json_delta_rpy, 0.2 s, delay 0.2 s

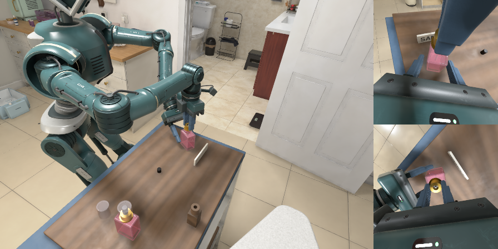R 483 -216 120, 0 0 -100, 52 -86 0, 26. L 475 -203 48, 40 -66 -64, -86 -50 -3, 57. Base. Camera 428 -904 637, 6 80 -60, 100 -3 5

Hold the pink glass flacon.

{"right": {"grip": 0.00}, "left": {"position": {"x": 0.2, "y": -0.4, "z": -0.2}, "grip": 0.15}}
